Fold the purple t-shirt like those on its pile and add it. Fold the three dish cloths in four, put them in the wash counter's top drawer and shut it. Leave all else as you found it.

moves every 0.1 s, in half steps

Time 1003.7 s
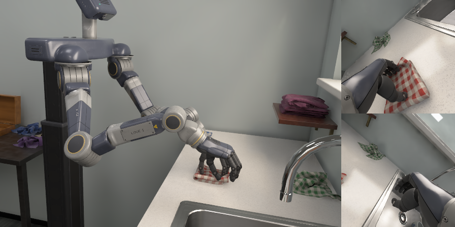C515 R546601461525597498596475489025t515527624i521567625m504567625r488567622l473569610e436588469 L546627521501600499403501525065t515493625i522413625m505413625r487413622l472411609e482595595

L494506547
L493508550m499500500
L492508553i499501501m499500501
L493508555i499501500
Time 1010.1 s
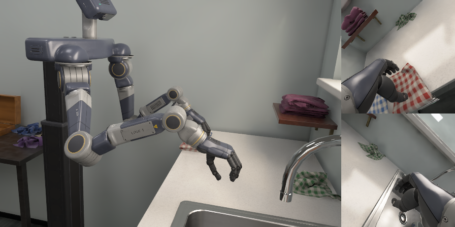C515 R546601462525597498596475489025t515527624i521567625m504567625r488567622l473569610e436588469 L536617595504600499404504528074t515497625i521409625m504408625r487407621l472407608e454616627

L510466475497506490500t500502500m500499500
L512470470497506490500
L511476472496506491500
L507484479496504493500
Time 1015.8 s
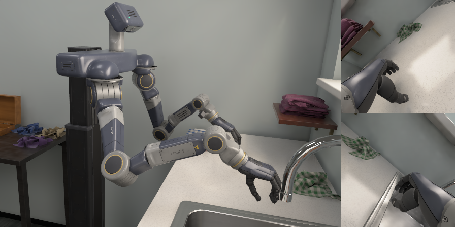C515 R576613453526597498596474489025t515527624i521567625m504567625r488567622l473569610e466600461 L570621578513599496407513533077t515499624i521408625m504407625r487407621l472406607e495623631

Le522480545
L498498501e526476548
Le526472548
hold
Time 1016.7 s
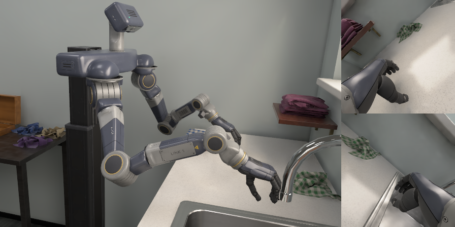C515 R576613453525597498596474489024t515527624i521567625m504566625r488567622l473569610e466600461 L570621578513599496407513533077t515499624i521408625m504407625r487407621l472406608e500617642

R499498507 L499498498
R501498511499498498500t500504500i500497500m500496500r500494500l500495500 L502498495499502498500t500496500i500506500m500505500r500505500
R502500517t500503500i500497500m500496500r500494500l500494500 L506496490498502496500t500496500i500506500m500505500r500505500l500506500
R503500521501498497500t500503500i500497500m500496500r500494500l500494500 L509494487497502495500t500496500i500506500m500505500r500505500
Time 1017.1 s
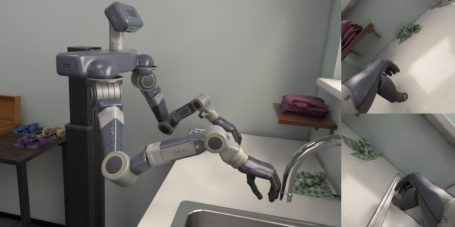C515 R577613456526596498596474490014t515532624i521562625m504561625r488558622l472561610e466600462 L571620576514599495407515534064t515494624i521417625m504415625r487414621l472414609e501617642

R503500525500496496500t500503500i500497500m500496500r500494500l500494500 L510494484497502495500t500496500i500505500m500505500r500505500l500505500
R506500530499496494500t500503500i500496500m500496500r500494500l500494500 L513494480497504495500t500496500i500505500m500505500r500505500l500506500
R508500534499496494500t500503500m500496500l500495500 L515494477496504493500t500496500i500505500m500505500r500505500l500506500
R509500536500496496500t500504500i500496500m500496500 L517494476496504491500t500496500i500505500m500505500r500505500l500505500
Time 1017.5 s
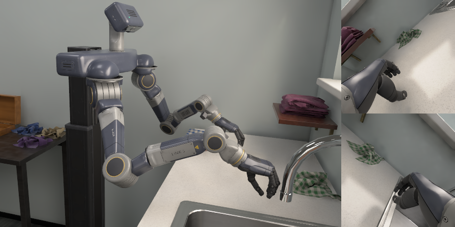C515 R579613462530595498595470493006t516536624i521558625m504556625r488552622l472554610e466602464 L574619572519598492409520536052t515489624i521423625m504421626r488421621l472421609e503616641

R508500539500496496500i500496500m500495500 L517494476496504491500t500496500i500504500m500505500r500505500l500506500
R508500539499494494500t499504500i500496500m500495500 L519494475496504491500t500495500i500504500m500505500r500505500l500506500
R509502536499494494500t499504500i500496500 L521494474496504493500t500495500i500504500m500505500r500505500l500506500
R509504536499496494500t500504500i500496500 L521494474496504493500t500495500i500504500m500505500r500505500l500506500
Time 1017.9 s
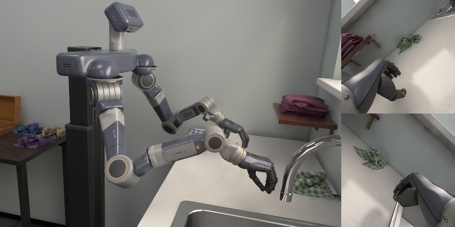C515 R581614470534594499594466497000t515540624i521553625m504551625r488551622l472553610e467605466 L579618566524596489411526538041t515484624i521428625m504427626r488427621l472428609e506615639

R510502538499496494500t500503499i500499500 L520496477497504490500t500495500i500504500m500505500r500505500l500505500
R510502538500494496500t502515494i499492497m501496498e506502504 L521498479497504490500t500495500i500504500m500505500r500505500l501505500
R509502536500494496500t504528486i499485493m501492496 L522498476496504491500t500495500i500504500m500505500r500505500l501505500
R510502533499496494500t504531483i499483491m501491495 L523498478496504491500t500495500i500504500m500505500r500505500l500505500e514492497
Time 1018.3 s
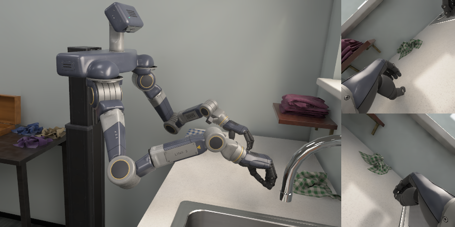C515 R584614478538593500593462500000t515547622i523552625m504549624r488551622l472553610e468606468 L585618560530594486415533540029t515478625i521433625m504434626r488433621l473435609e509614637

R509504536499496494500t503521490i498487494m500494497 L523498478496504491500t500495500i500504500m500505500r500505500l500505500
R509502536499494494500t502510496i499492497m500497499 L523498480496504493500t500494500i500504500m500506500r500505500l500505500
R510502535500494496500t501501499i501495499m500499500 L523498480496502493500t500494500i500504500m500506500r500505500l500505500
R512504534500496496500t500496501i500498500m500501501 L523500480496502493500t500494500i500504500m500506500r500505500l500505500
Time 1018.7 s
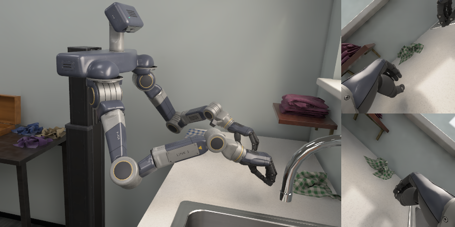C515 R586615485541591502591459504000t515546622i522554626m504549625r488551622l472553610e469608470 L591617555535592483418539541016t515471625i521438625m504441626r488440622l472441609e512612636

R511506532500496496500t500496500m500501500 L526502481497502495500t500495500i500504500m500506500r500505500l500505500
R510504533500496496500i500499499 L526502481496502495500t500495500i500504500m500506500r500505500l500505500
R511504532501496497500t500499500 L526502481495502494500t500494500i500504500m500506500r500505500
R511506532501494497500 L526502481496502493500t500494500i500505500r500505500
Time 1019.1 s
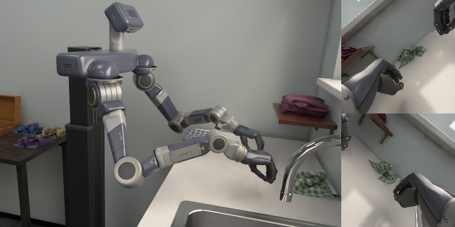C515 R589617492544590503590456507000t515543622i522554625m504550625r488551622l472553610e471609473 L597618550538590480420543542004t515464625i521443625m504448626r487446622l472447609e515611633

R513506531500494496500i500499500 L528502480497502495500t500494500i500505500r500504500
R513508531500496496500m500499500 L528504480497504495500t500494500i500505500
R513506531500496496500t500501500i500498500 L529506481497502495500t500495498i500502499m500501499
R513508531500496496500 L530506483496502493500t501483493i500509496m500505497
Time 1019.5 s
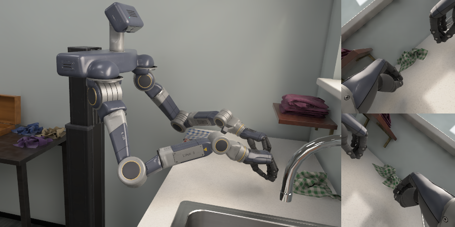C515 R593618499546589505588454510000t515543623i522553626m504549625r488551622l472553610e474609475 L604620546541589478422547542000t515458624i521447625m504450625r488449622l472447609e518609630

R515508531501496497500 L529506481496502493500t504471485i499516492m500508495e517486489
R514508529501494497500t500501500 L528506484497502495500t503478490i499512495m500506497
R513506527500494496500i499498499e512494503 L528506484497502495500t502489496i498507497m500502499
R511506526500496496500e511494504 L525506488496502495500t501500500i498503500m501500501
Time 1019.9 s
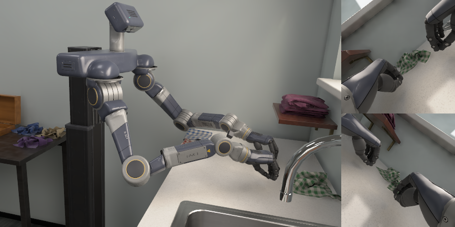C515 R596620505548587507586451513000t515543623i521553626m504549625r488551622l472553610e476609477 L611621542544586475425550543000t515454623i522447625m504451624r488449622l472447609e521606628

R508506521501498497500 L520504490t500502500i499502499m500499500
R506504517501498497500 L516504492498502496500i500502499
R504504513 L513504494
R504502509 L507502496499500498500
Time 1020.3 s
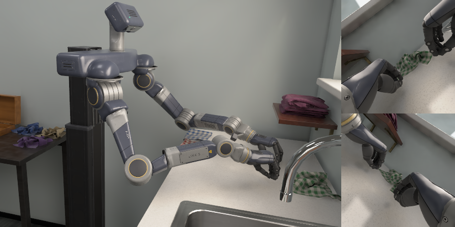C515 R598622509549587508586450514000t515543623i521553626m504549625r488551622l472553610e478609478 L615622540545585473426552543000t515457623i522447625m504451624r488449622l472447609e523605626

L503500496499500498500
R499498503t501502500
R496498502500498500500 L498498501
hold
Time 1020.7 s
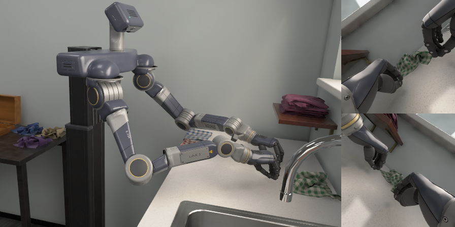C515 R598622509549587508586450515000t515544623i521553626m504549625r488551622l472553610e478608478 L615623540546585473427553543000t515457623i522447625m504451624r488449622l472447609e523604625

hold
R503498501 L503498501i500502500
R507498501499502498500 L508498498
R516498501497502499500 L517498494502498499500
